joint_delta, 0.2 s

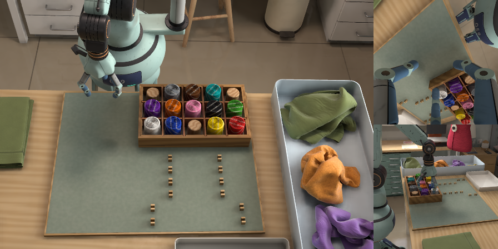R joints 10 -11 135 2 46 -125, 268 -47 1000, 1 0 -100, -41 91 -1, 79, tips 0 -48 146, 41 24 146, -41 24 147. Torso joints 241. Base. Camera 1286 86 2206, -58 8 -81, 7 100 5

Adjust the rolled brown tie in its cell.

done
